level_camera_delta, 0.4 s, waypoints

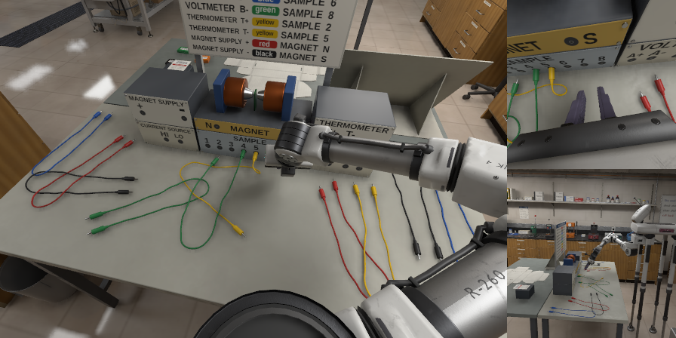R 88 515 467, 4 86 51, 100 0 -7, 22. Base. Head 12 49. Camera 595, 0 75 66, 100 0 0

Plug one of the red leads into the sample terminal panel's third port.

R612518434499479500500 E501499
